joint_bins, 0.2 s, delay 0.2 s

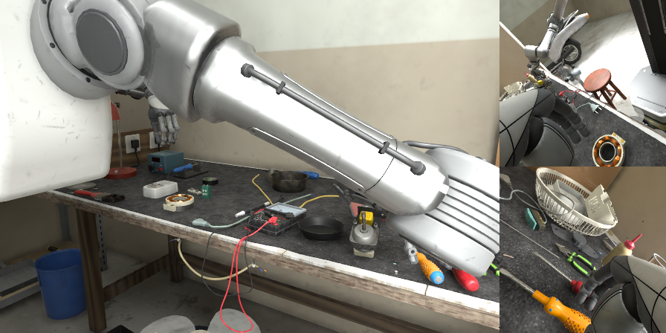R joints 18 61 -37 107 22 -88 100, 571 -503 37, 0 0 -100, 51 -86 0, 40, tips 14 23 134, 25 79 135, 6 79 135, -11 79 131. L joints 69 64 -75 65 -49 84 79, 629 306 211, 0 0 -100, 34 94 0, 42, tips 14 -22 134, 25 -80 135, 6 -80 135, -11 -80 131. Torso joints 675. Camera -220 -582 389, 82 53 -22, 54 -84 -1

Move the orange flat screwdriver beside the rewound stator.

128 127 127 127 127 129 128 98 128 128 128 128 128 128 128 128 128 128 128 128 128 128 128 128 128 128 128 102 128 128 128 128 128 128 128 128 128 128 128 128 128
